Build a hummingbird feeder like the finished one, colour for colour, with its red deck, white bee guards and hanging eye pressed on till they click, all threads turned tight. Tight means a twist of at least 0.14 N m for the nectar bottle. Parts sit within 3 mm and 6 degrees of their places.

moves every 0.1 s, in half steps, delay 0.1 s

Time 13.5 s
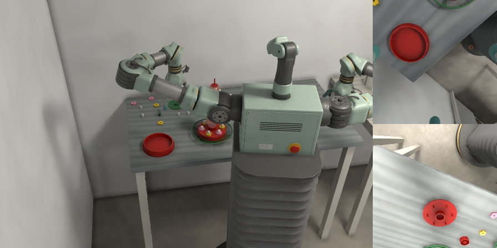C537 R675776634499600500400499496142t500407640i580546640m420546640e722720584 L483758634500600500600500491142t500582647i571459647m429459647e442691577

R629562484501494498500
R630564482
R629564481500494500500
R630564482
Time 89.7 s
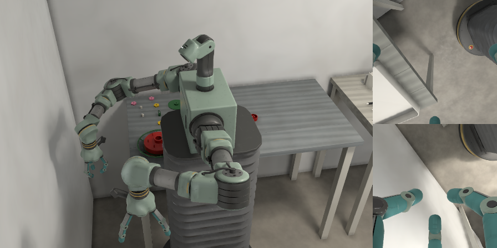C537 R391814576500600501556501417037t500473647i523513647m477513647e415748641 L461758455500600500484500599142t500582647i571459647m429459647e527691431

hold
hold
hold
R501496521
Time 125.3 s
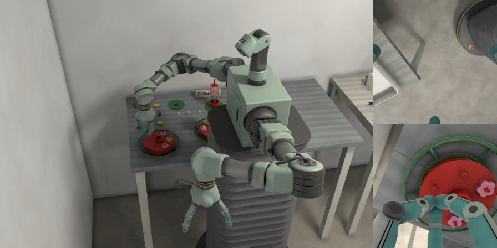C537 R445812642500600500598500518000t500492646i507504646m494504647e490745696 L510758464500600500485500599142t500582647i571459647m429459647e575691439

R514502547500482500500t500483500i513508500m485509500
R522504570500474500500t500478500i518510500m480512500
R532506596500464500500t500482500i516509501
R538508611500458500500t500491500
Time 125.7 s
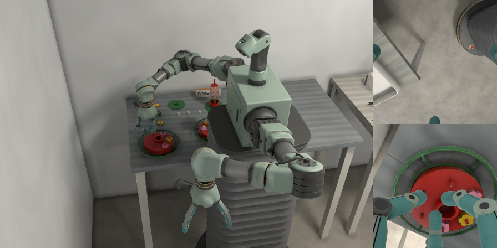C537 R447813649501600500596499527030t500475647i519511646m481512647e493743700 L509758464500600500485500599142t500582647i571459647m429459647e575691439

R541508620499454502500m496502500
R538508623499452502500
R538508623500452500500
R538508623500454500500t500501500m500499500
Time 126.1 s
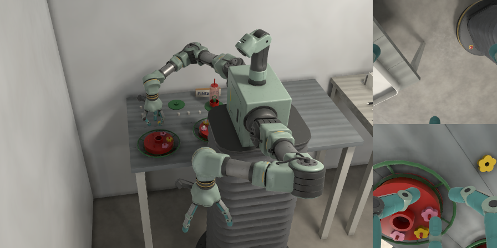C537 R453815669500600499586500551044t500470647i526514647m474516647e505738710 L510758464500600500485500599142t500582647i571459647m429459647e575691439

R540508622500454500500
R540508622500454500500i499500500m501499500
R540508622500452500500
R540508622500452500500
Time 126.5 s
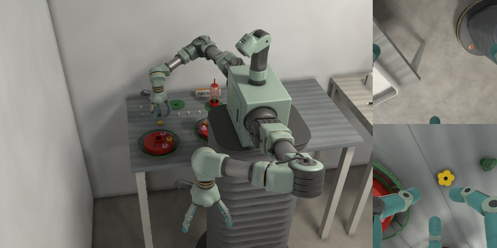C537 R459816688501600499570500571043t500471647i525514647m474515647e517733716 L510758464500600500485500599142t500582647i571459647m429459647e575691439

R540508622500452500500
R540508622500452500500
R540508622500452500500
R540508622500452500500
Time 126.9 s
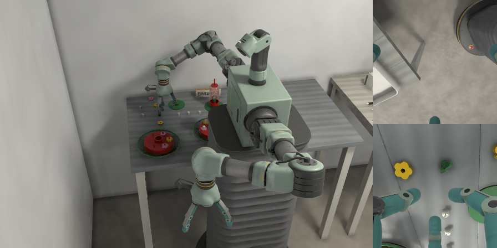C537 R465818708501600499548500587042t500471647i525514647m475515647e526728720 L510758464500600500485500599142t500582647i571459647m429459647e575691439

R540508622502452501500
R541508620500452503500
R540508622500452503500
R539508619500454500500
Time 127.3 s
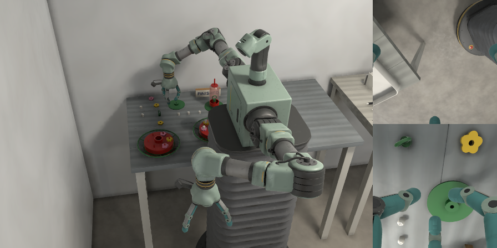C537 R471820728501600499524501597042t500471647i525514647m475515647e531725721 L510758464500600500485500599142t500582647i571459647m429459647e575691439

R537506612500456500500
R532506599500460500500
R525504575502470501500
R516502551502478501500
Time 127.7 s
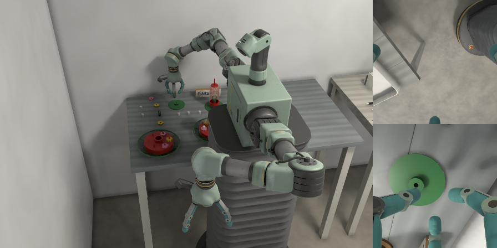C537 R477822746501600499500501600042t500471647i525514647m475515647e531726721 L510758464500600500485500599142t500582647i571459647m429459647e575691439

R510500526
hold
hold
R503496500
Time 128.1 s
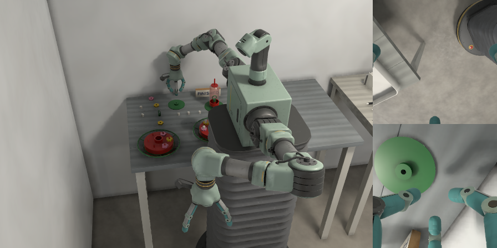C537 R478822751500600499493501600042t500471647i525514647m475515647e530727721 L510758464500600500485500599142t500582647i571459647m429459647e575691439

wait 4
R502496497
hold
hold
hold
B501500500
B507500500
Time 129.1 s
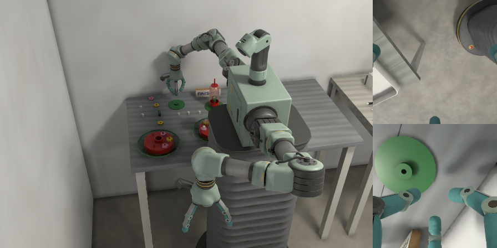C537 R478822751500600500493500600042t500471647i525514647m475515647e530727721 L510758464500600500485500599142t500582647i571459647m429459647e575691439

B518500500
B531500500
B543500500
B550501500
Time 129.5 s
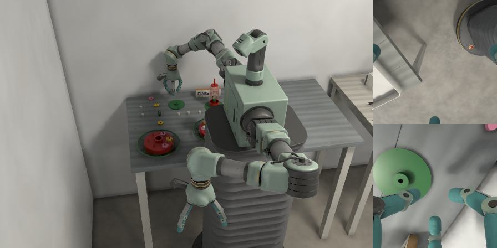C537 R472822750500600500493500600042t500471647i525514647m475515647e524727720 L503757463499600500485500599142t500582647i571459647m429459647e569690438

B553501500
B552501500
B546500500
B536500500
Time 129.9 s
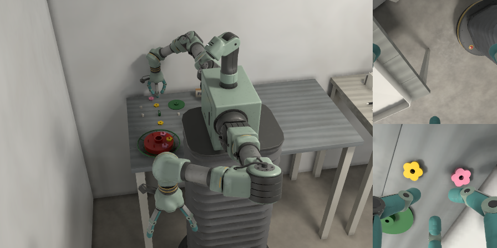C537 R448822746501600500493500600042t500471647i525514647m475515647e504727717 L479758459501600500485500599142t500582647i571459647m429459647e548690435

B524500500
hold
hold
hold
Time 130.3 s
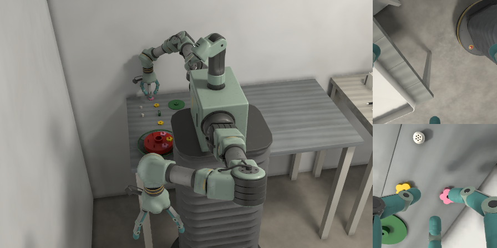C537 R440822745501600500493500600042t500471647i525514647m475515647e494726715 L471758458501600500485500599142t500582647i571459647m429459647e539691433

hold
hold
hold
hold
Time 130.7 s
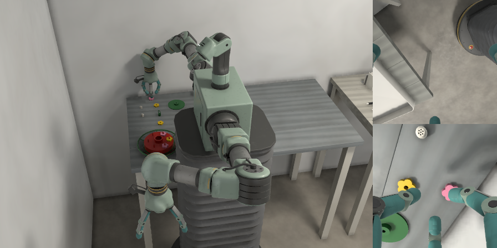C537 R442822745500600500493500600042t500471647i525514647m475515647e494727715 L473758458500600500485500599142t500582647i571459647m429459647e538691433

hold
hold
hold
hold
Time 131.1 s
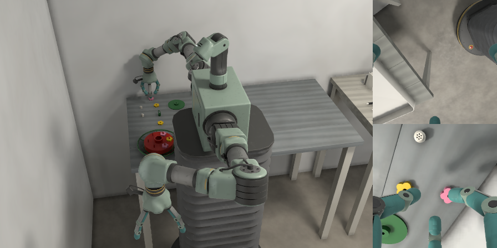C537 R441822745500600500493500600042t500471647i525514647m475515647e493727715 L472758458500600500485500599142t500582647i571459647m429459647e538691433

hold
hold
R498504509503500500500
R498510522506500502500
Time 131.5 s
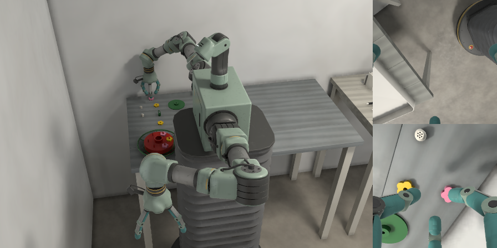C537 R441822745500600500493500600042t500471647i525514647m475515647e493727715 L473758458500600500485500599142t500582647i571459647m429459647e538691433

R498518532509500502500
R497524536509502502500
R498530529507502501500
R497534520
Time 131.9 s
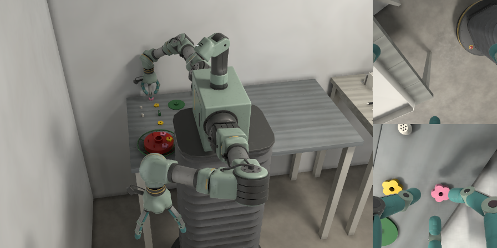C537 R440825750500600504493496600042t500471647i525514647m475515647e491729714 L473758458500600500485500599142t500582647i571459647m429459647e538691433

R500534510504500501500
R502532504
R503524500
R503516500
